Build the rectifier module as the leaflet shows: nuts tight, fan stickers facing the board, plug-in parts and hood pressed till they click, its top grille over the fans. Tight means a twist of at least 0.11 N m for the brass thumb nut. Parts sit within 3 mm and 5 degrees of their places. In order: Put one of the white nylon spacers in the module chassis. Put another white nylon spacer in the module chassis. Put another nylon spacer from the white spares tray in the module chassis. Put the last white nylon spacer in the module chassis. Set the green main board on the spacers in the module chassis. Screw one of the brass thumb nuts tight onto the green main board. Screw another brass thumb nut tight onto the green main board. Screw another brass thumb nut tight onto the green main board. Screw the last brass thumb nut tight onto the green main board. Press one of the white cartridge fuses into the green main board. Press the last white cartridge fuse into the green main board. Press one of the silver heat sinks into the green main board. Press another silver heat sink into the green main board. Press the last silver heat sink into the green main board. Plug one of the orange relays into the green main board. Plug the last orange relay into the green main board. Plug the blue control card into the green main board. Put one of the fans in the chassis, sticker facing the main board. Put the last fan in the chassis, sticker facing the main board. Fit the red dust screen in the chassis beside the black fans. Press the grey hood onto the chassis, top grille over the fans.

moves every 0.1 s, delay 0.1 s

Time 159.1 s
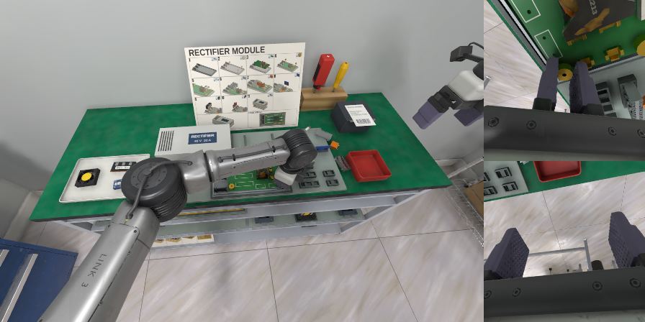C557 R615580329500600500600500508094e640560256 L533639319500600500564500577017e458586289

L500500501500508500500
hold
hold
L500500501500517500500
L500500501500531500500
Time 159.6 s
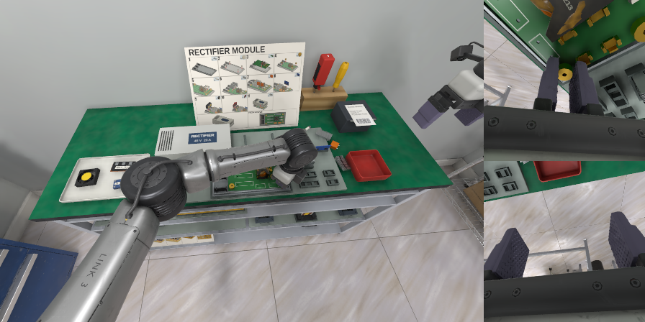C557 R615580329500600500600500508094e640560256 L533639319500600500578500562016e458585289

L500500500500523500500
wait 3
L500500500500501500514
L500500500500501500505
hold
hold
